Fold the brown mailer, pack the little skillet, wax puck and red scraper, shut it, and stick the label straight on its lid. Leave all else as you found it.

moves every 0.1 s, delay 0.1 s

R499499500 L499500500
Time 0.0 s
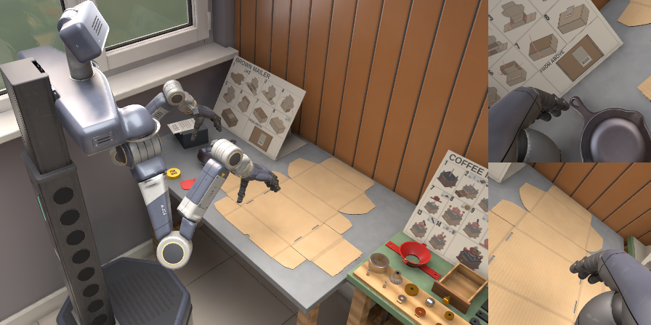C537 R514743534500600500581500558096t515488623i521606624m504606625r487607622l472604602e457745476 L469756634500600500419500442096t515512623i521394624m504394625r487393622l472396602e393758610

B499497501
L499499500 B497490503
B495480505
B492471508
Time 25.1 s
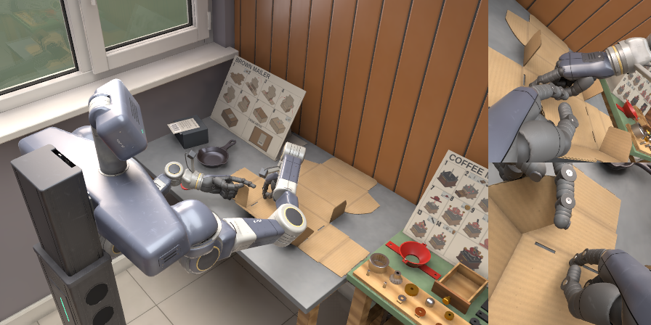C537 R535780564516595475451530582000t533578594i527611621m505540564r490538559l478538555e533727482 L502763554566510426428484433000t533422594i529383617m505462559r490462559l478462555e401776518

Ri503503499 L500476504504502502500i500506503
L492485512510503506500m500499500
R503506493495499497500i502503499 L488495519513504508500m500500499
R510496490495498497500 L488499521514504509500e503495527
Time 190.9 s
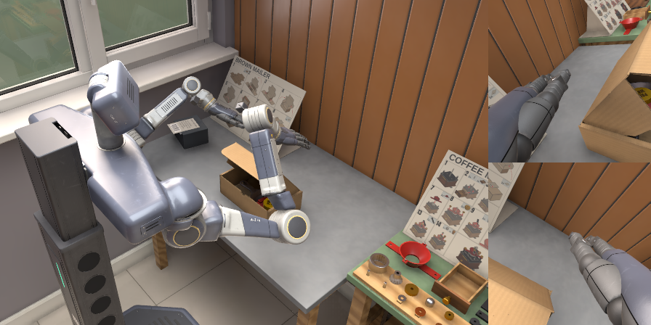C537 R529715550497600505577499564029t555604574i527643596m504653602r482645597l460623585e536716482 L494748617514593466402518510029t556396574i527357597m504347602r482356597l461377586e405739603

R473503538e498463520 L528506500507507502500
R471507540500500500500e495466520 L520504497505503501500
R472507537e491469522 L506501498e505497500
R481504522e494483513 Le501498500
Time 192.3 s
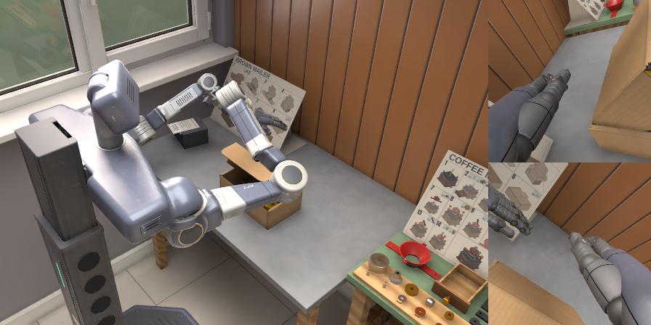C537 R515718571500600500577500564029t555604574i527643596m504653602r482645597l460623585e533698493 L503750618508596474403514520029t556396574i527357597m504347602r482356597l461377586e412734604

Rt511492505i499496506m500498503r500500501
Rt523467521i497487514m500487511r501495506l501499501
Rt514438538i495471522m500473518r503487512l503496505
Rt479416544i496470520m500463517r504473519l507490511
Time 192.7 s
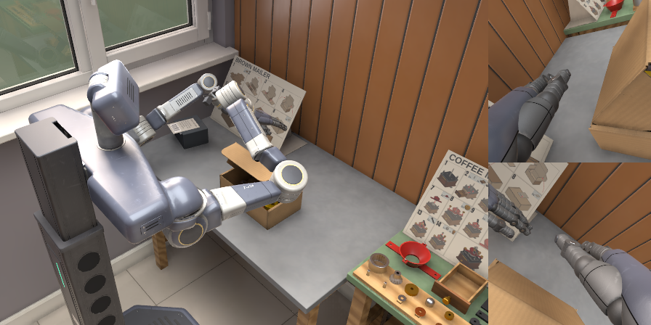C537 R515718571500600500577500564046t576573595i524629611m504639614r483639604l461622587e533698493 L503750618508596474403514520029t556396574i527357597m504347602r482356597l461377586e412734604

Rt441416529i498481511m500471511r504476515l509487512
Rt447446511i499489505m500481505r502484509l508487511
Rt468472499r501487505
Rt489490497l502495503
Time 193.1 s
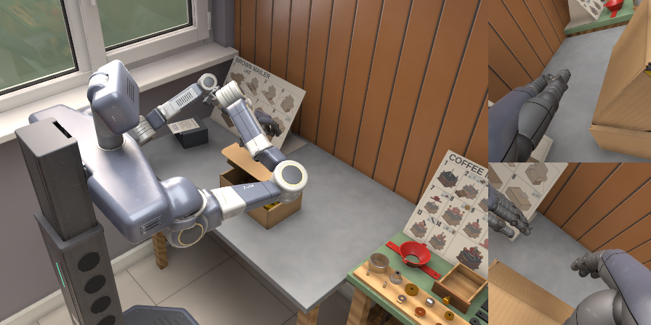C537 R515718571500600500577500564096t520492625i521607623m504607625r487613620l471606601e533698493 L503750618508596474403514520029t556396574i527357597m504347602r482356597l461377586e412734604

Rt495496499
Rl502498502
Rt499499500 Lt510508505i499505505m500502502
Lt523533521i497515515m500512511r501505506l500501501
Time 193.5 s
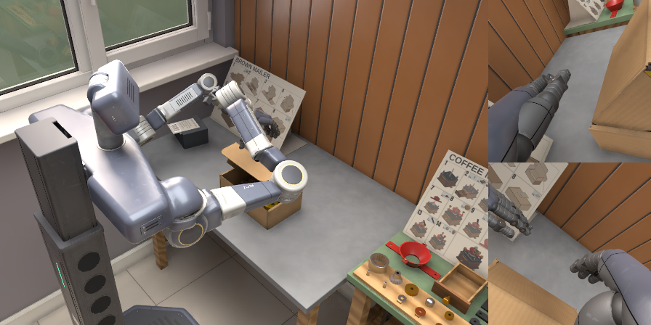C537 R515718571500600500577500564096t515488623i521606624m504607625r487607621l472603603e533698493 L503750618508596474403514520030t558397575i527358598m504347603r482356597l461377586e412734604

Rl500501499 Lt514562538i496523520m500528519r503516514l503504505
Lt479585544i495530520m500534518r504523517l507510511
Lt441585529m500532511r504523514l509513512
Lt451555511i499514506m500520504r502517508l508513511
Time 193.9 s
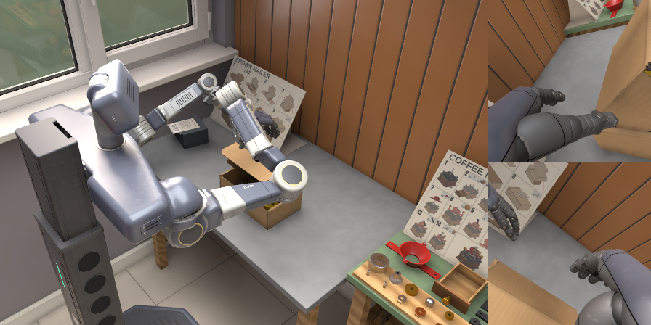C537 R515718571500600500577500564096t515488623i521606624m504607625r487607621l472604602e533698493 L503750618508596474403514520082t549484625i521390623m504384624r486379615l467387596e412734604

Lt467528498r501514506
Lt489510497r501509504l502503502
Lt494504499i500497499l501501501
Ll501501501
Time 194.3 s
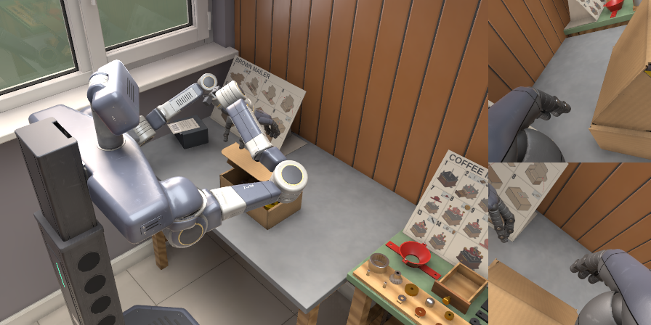C537 R515718571500600500577500564096t515488623i521606624m504607625r487607621l472604602e533698493 L503750618508596474403514520096t517512623i521398626m504394625r488393622l471395602e412734604

Ll500501500
hold
hold
hold
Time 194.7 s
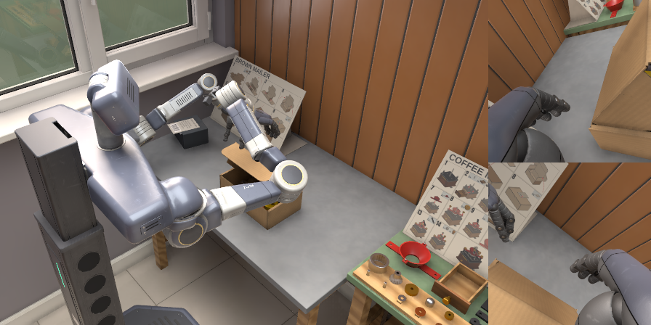C537 R515718571500600500577500564096t515488623i521606624m504607625r487607621l472604602e533698493 L503750618508596474403514520096t515512623i521396625m504394625r488393622l472399604e412734604

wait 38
R496503499501500499500t500503501i500497501m500497500r500497500l500499501 L504506494t500497501i500501500m500501500r500503500l500498499
R493506500502499497500t500505502i500494502m500496500r500495500l500497502 L509513490t500495501i500503500m500505500r500504500l499500500
R492507500503499497500m500495500r500495500 L511515488t500489503i500504501m500504501r500504500
R493506500503500497500t500507502i500495501m499500500r500494500l500495503 L511514489t500496500i500498499m500504500l500502501
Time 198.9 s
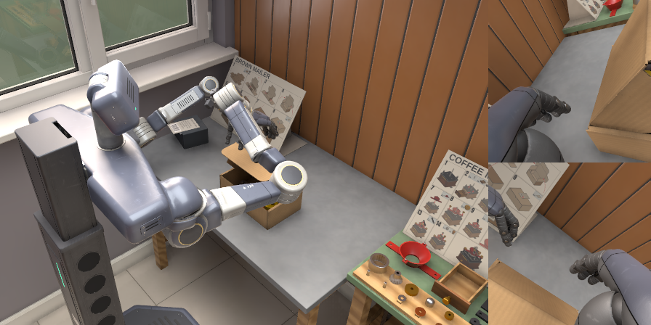C537 R513719571503600502576497565096t515491624i521602625m504603625r487603621l472603603e533700493 L505754615508596474403514520094t515508624i521402627m504397625r488397622l472399604e414737602

R493507500502500497500t500520503i500490502m500497501 L511514489i500498499m500504500r500504500l501500500
R493507500503499497500t500503500i500496500m500495500r500495500l500498501 L511515489t500499499i500497498m500505500r500504500
R493507500503499498500m500496499l500497501 L509515490m500504500r500504500l500501501
R493506499502500498500t500494498i500501499m500497500r500495500l500496502 L507514491t499495500i500500498m500505500r500504500l500505502
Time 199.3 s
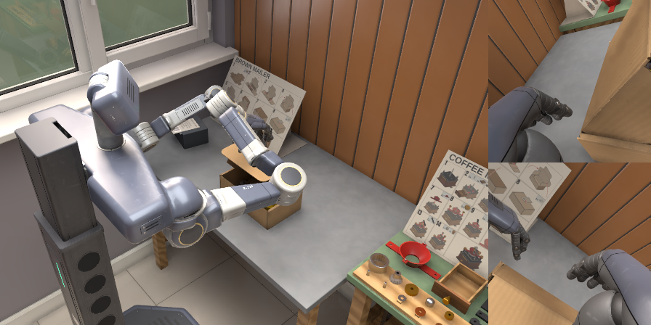C537 R510723572507600506575490565079t515502626i521594626m504599626r487597621l472598606e533702494 L510761611508596474403514520085t516504624i521405627m504402625r488401622l472399604e416740600

R493506500502500497500t500500499i500498499m500495500 L505514492t500494501i500496499m500501500
R493507500503500497500r500495500l500497501 L504513493t500482501i500502500m500505500r500503500l500503501
R493507500503499497500t500503500i500496500m500495500 L503513493t500497500i500501499r500504500l500502501e500504497
R493508500502499497500t500504500i500496500m500495500 L502513493t500500499i500508499m500505500r500504500l499501501e499504498
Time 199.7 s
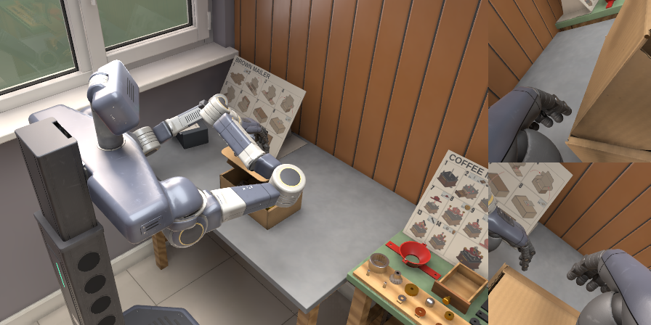C537 R507726572511599510575485565078t515500625i521593625m504594625r487592621l472592608e532704495 L513768608508596474403514520071t515491625i521404627m504407625r488405622l473408608e416742598

R495514499503500497500i500497500 L500511494t500497499i500501500r500504500
R498521499504500496500t500504500i500498500m500499500e502509495 L498509494t500502499i500499499
R500524498505500494500t500516500i500491500m500496500 L498505495t500498500i500501500m500501500
R499524498507500492500t500503500i500498500m500499500 Lt500504500i500504499
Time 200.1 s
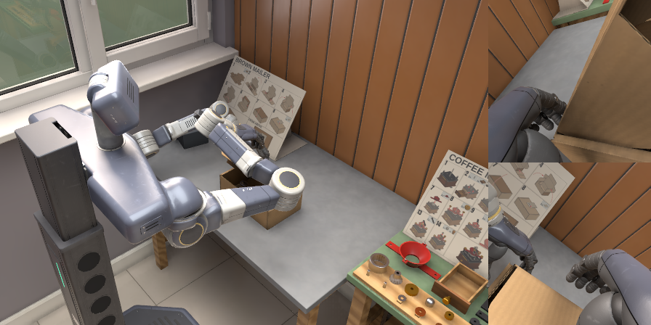C537 R506733573517597515573477564070t515504625i521589625m504590625r487590621l473591608e532707494 L513773606508596474403514520069t515492624i521407626m505410625r488410622l472409608e415745596

R500525499506500493500t500498500i500503500m500501500
R501525500504500496500t500492499m500502500 Li501504500
R503524502e500509497
R504523503499500500500t500498500 Lt500501500i501504500
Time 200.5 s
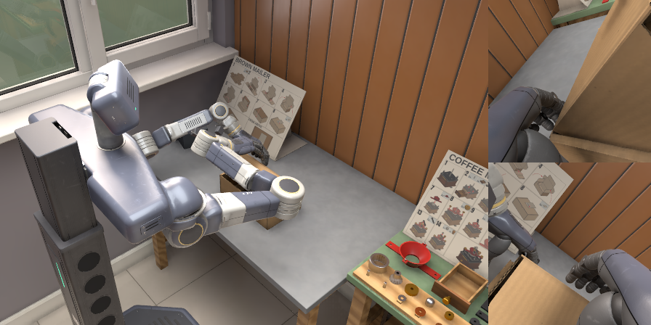C537 R507744573525594522571466562071t515503624i521589625m504589625r487590621l473591608e532713492 L513773605508596474403514520070t515495624i521409625m505411625r488410622l472409608e415745596

R506522504497500503500
R506522504497500504500 Li501505500
R502521501500500501500t500504500
R497518496502500498500t500503500i500502500m500503500r500502500l500502499 L498497501
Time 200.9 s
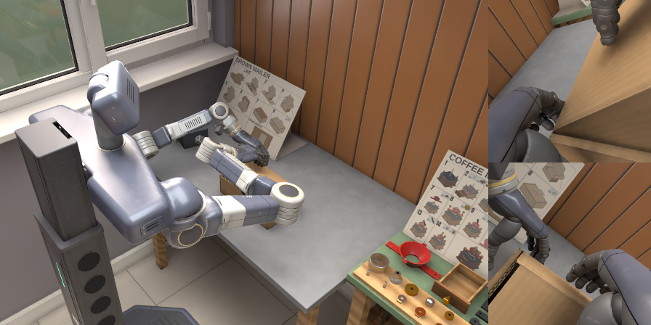C537 R509754575521596519572472563076t515499624i521590625m504589625r487590621l473591608e532718491 L513773605508596474403514520070t515495624i521409625m505411625r488410622l472409608e415745597

R495512495498500502500e499504499 L496488507
R495508495493501508500t500500501i500504500m500504500r500505500l500503499 L492477515i501505501
R495506496491500510500i500503500m500503500 L484470523
R495506495490500511500t500497500i500504500m500502500r500504500l500502499 L475468526500499499500i500501500
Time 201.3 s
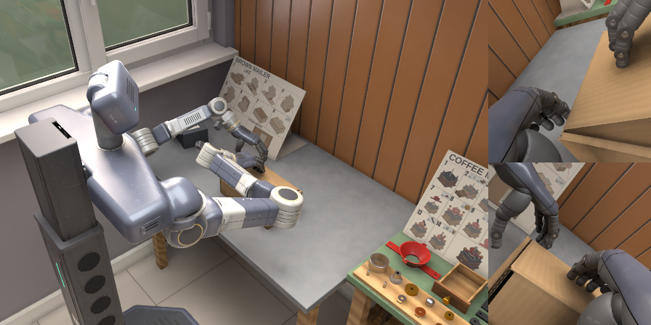C537 R507758573516598514574479564081t515500624i521595625m504596625r487594621l472594607e532719491 L510766610508596474403514520068t515496624i522413626m505411625r488410622l472409608e414740600

R497504496490500511500t500496500i500504500m500503500r500503500l500504498 L471470519502494496500i499497500
R497504497490500512500t500496500i500505500m500503501r500504500l500505498e500499501 L471476510504489492500
R497506497489500513500l500502499 L475484502505486491500
R498507498489500513500t500499500i499500500l500501500 L479490496506485491500
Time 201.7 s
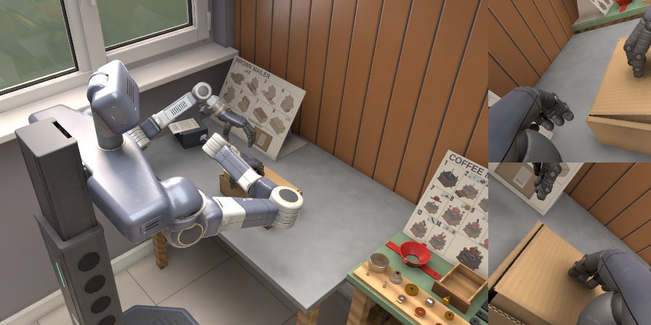C537 R505760572500600500576500565090t515495624i521601625m504601625r487599621l472599605e531719491 L498754618520596480403522509070t515496624i521411626m505411625r488410622l472409608e401746598

R499505499493500508500i500498500 L481493493506486491500e472525479
R499499498498499503500t500501500i500497500m500496501r500499500 L482494493506486490500e475524476
R501488496500496500500t500504501i500498501m500497501l500499500 L482495493506486490500e480526471
R506476495501493498500t500513502i500494502m500494501r500496500l500497502 L482494492505486491500e486526467
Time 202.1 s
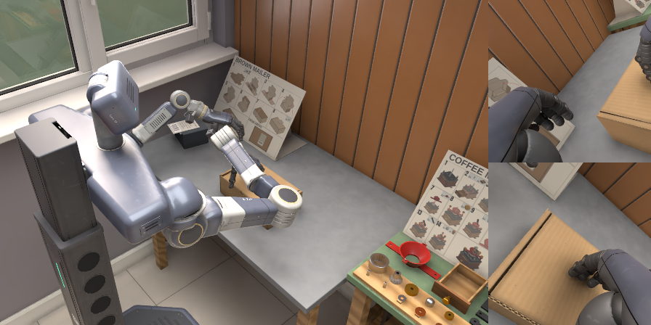C537 R505761571491599492574512566089t515496625i521598625m504602625r487599621l472599605e532719491 L490751617537593495407536489070t515496624i521411626m505411625r488410622l472409608e390758586

R513478494501489499500t501527501i500487502m500493500r500496500 L483494492505486491500
R518489493500486500500t501529499i500485501m500492500 L483494492506486491500
R520495492499484501500t500492498i500503498m500496499r500495500l500496502 L483494492506486491500
R520497492498483501500t499486498i500506498m500496499r500494500l500496502e508497479 L483495493506486490500
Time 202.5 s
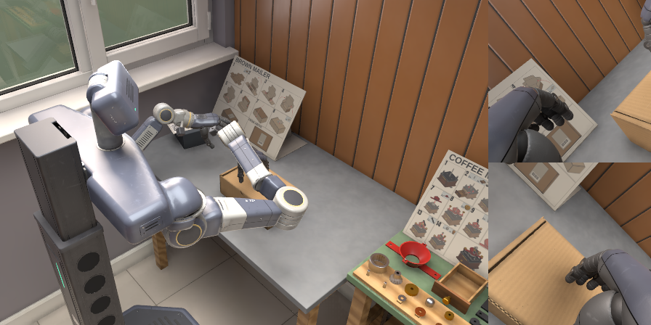C537 R511754569494599491561511578051t516523626i521585627m504593626r487595621l472596607e536716483 L483748614549586513418551473070t515496624i521411626m505411625r488410622l472409608e387769568

R520498492498483501500i500504499m500495500r500494500l500498501 L483495493506486490500
R520497492498484501500t500500499i500497499m500495500r500494500l500496501 L483494492506486491500
R520497493498484501500i500496500m500495500r500495500l500496501 L483495492506486491500
R520497493498483500500t500505500i500493500m500495500r500495500l500493501 L484496493506486492500
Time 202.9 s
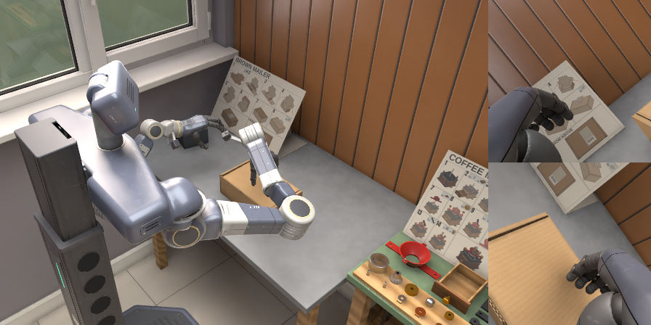C537 R520753565495599486539514591066t515507624i521589625m504588625r487587621l472590609e538716475 L476746612557576532434565462070t515496624i521411626m505411625r488410622l472409608e393776539

R519497492498483500500t500505500m500495500r500495500l500494500 L490497496503491495500
R519497493498484501500t500505500i500496500m500495500r500495500l500495500 L496499499
R519498494498484501500t500504500i500496500m500495500r500495500l500495500e502497492
R519498493498483500500t500504500i500495500m500495500r500495500l500494500
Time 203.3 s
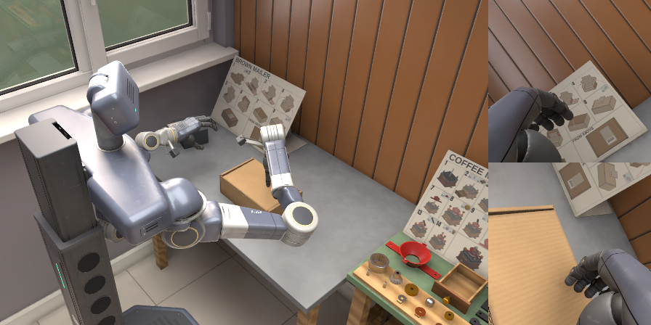C537 R529752562498598482514518597054t515513624i521583626m504581625r487581621l472583609e539715471 L472744611557571541443571458070t515496624i521411626m505411625r488410622l472409608e398775529

R519497492498483500500t500504500i500495500m500495500r500495500l500495500
R518497493499485501500t500504500i500495500m500496500
R511498495499491501500i500498500m500499500
Rt501514498i500492499m500497499
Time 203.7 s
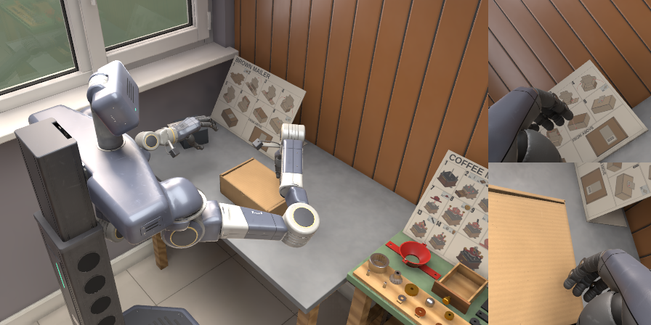C537 R538751559502598480491520598044t515518624i521577626m504576625r487575621l472577609e539715470 L472745611557571541443571458070t515496624i521411626m505411625r488410622l472409608e398775529

R499499500500499499500t500501500i500498500m500499500
Rt500509499i500494499m500496500
Rt499494501i500502500m500500501
B500499500
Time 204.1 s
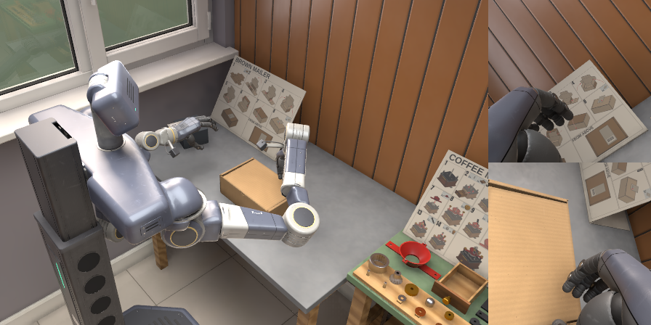C537 R538751559502598480489520597032t515525624i521571625m504573625r487575621l472577609e539715470 L472745611557571541443571458070t515496624i521411626m505411625r488410622l472409608e398775529

B496492503
B490479507
B484465511
B480456513
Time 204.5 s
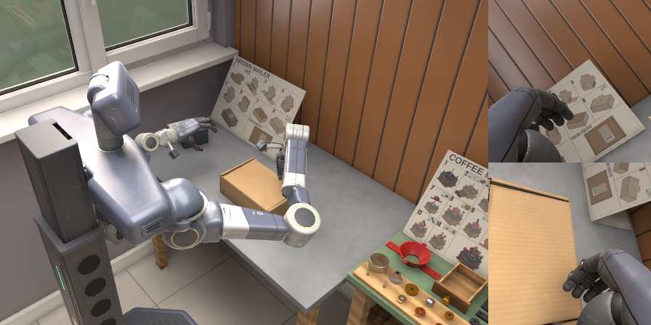C537 R538751556503598479488521597040t514519624i521574625m504574626r487575621l472577609e542715463 L472745607557571541443570457070t515496624i521411626m505411625r488410622l472409608e399775519

B479453514
B481457513
L499501503500500500500 B485466511
B491480507
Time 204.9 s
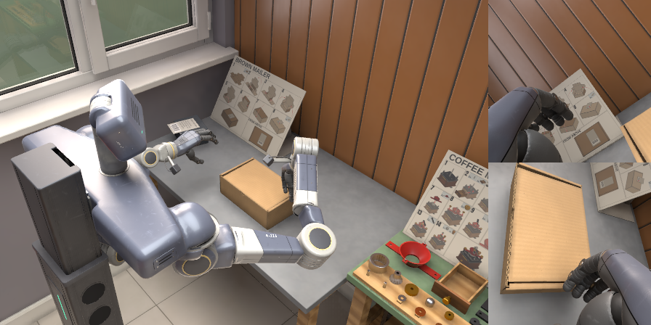C537 R543751538503598480484520597040t514519624i521574625m504574626r487575621l472577609e549715449 L474744586555571544445571456070t515496624i521411626m505411625r488410622l472409608e404775499

hold
hold
hold
hold
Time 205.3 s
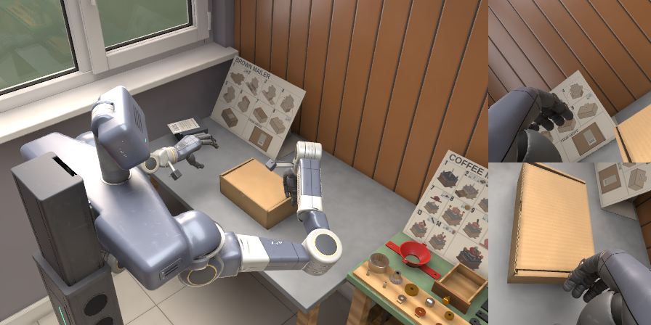C537 R543751537504598480483521596040t514519624i521574625m504574626r487575621l472577609e550715448 L474745585555571544445571455070t515496624i521411626m505411625r488410622l472409608e404775498

L500498495
hold
hold
hold
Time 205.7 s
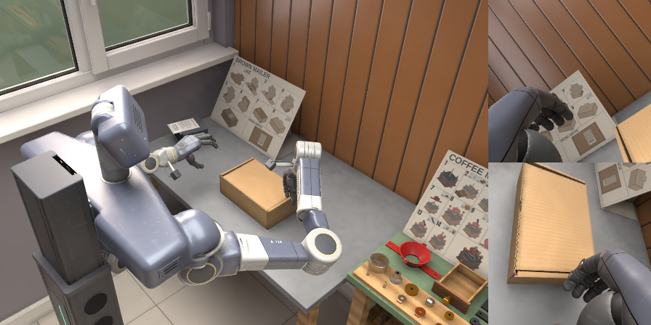C537 R543751536504598480483520596040t514519624i521574625m504574626r487575621l472577609e550715448 L474744584555571545445571455070t515496624i521411626m505411625r488410622l472409608e405775497

hold
R499499499
R498499507 L494501505501500499500t500498500i500499500r500503500l500502501
R493499528500502500500 L481504520502501498500t500488500i500505500m500503500
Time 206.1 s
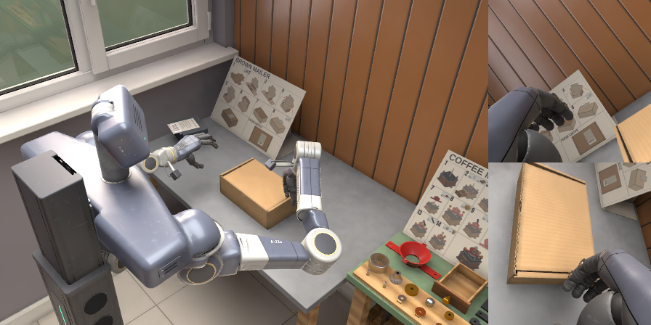C537 R543751537504598480483520596040t514519624i521574625m504574626r487575621l472577609e549715449 L474745584555571545445571455070t515496624i521411626m505411625r488410622l472409608e405775497

R489499545500504500500 L469507532503502496500t500495500i500503500m499505500r500505500l500504501
R487500551500504500500 L465508537503502495500i500503500
R489499543500503499500 L465507536503501495500t500499500i500504500m500505500r500505500l500504500
R494499521500502499500 L466506535504501495500t500499500
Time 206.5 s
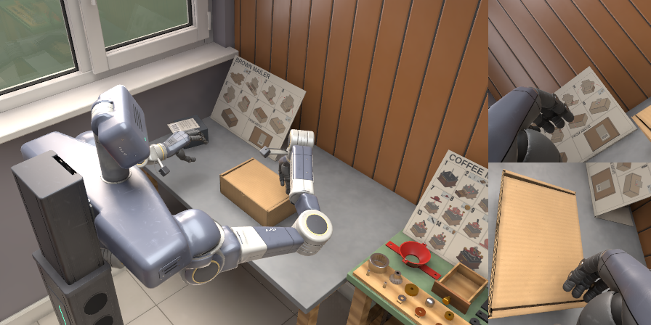C537 R538751556502598479488521597040t514519624i521574625m504574626r487575621l472577609e542711468 L461748598560565546449576460059t515489624i521415626m504415625r488415622l472413610e402776504

Re498497504 L467506534504502495500t500496500i500504500m500505500r499505500l500504500
R501499498 L467506534503502496500t500498500i500501500m500501500l500503500
L467506535503501496500t501488499i500506500m500503500r500505500l500505500
L467507535504501495500t500496500i500505500m500504500r500503500e477493527
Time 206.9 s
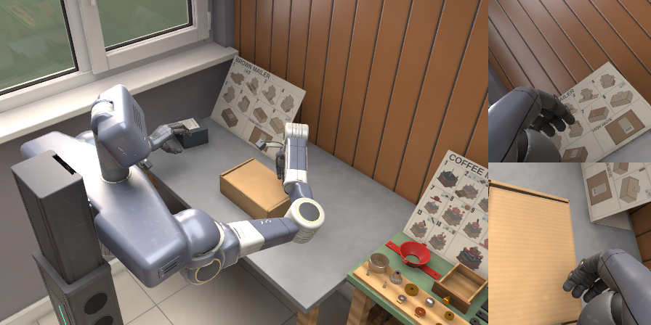C537 R538751559502598479489521597040t514519624i521574625m504574626r487575621l472577609e542710469 L446750615566559548453581465052t515486624i521419626m504419625r487420622l472418610e394774516

L467507535504502495500t500492499i500506499r500504500l500505500e477491528
L466507535503501496500t499501500i500502499m500501500r500502500l501500500
L469507533503501496500i500501500m500502500r500504500l500504500
L473509532503501497500t501490498i500506499m500504499
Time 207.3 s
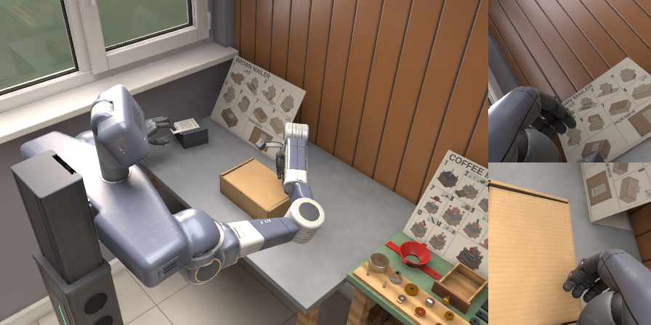C537 R538751559503598479489521597040t514519624i521574625m504574626r487575621l472577609e542710469 L431754631571551549458586471040t515479624i521425625m504423625r487424622l473422610e385770529

L479511530502501497500t500500501i500501500m500502500l500500499
L485513526t500496500i500502500m500502500l500501500
L489515523t501485497i500508499m500505499
L492515521t500499500i500499500m500500501
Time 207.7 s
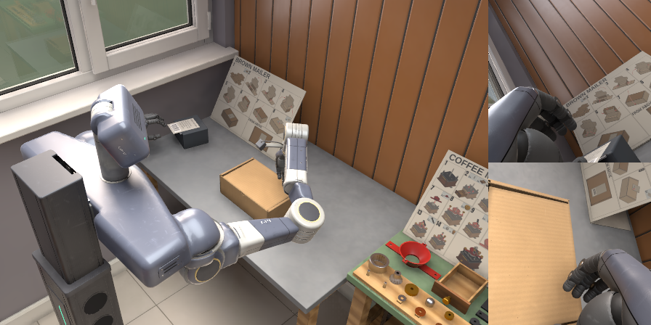C537 R538751559503598479489521597040t514519624i521574625m504574626r487575621l472577609e542710469 L423759644573547549461588473033t515476624i521428625m504426625r487427622l472424609e382764541

L495513516501500500500t500506501i500498501m500501501
L498507507t499511502
hold
L500498499
